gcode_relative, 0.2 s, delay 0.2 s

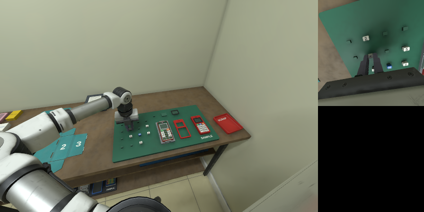R 701 -54 35, 0 0 -100, -18 -98 0, 14. Base. Camera 247 -33 568, 69 -30 -66, -40 -92 0

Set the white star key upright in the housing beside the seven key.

G91 G1 X-16.2 Y-18.3 Z16.2 A0.0 B0.0 C0.0 S12.1
